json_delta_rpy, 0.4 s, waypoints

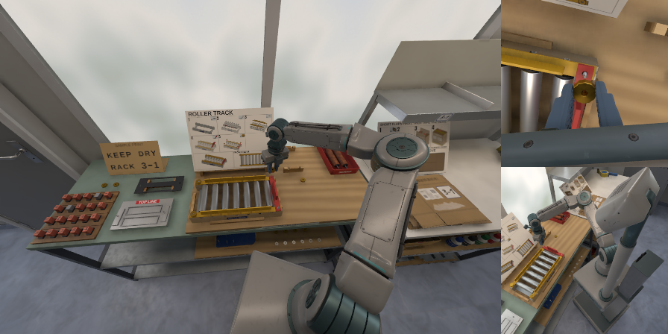R 526 235 139, 0 0 -100, 64 -77 0, 23. Base. Head 18 48. Camera -2 174 735, 64 21 -74, 31 -95 0

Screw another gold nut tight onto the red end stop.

{"arm": {"position": {"x": -0.1, "y": -1.2, "z": -28.7}, "grip": 0.17}}
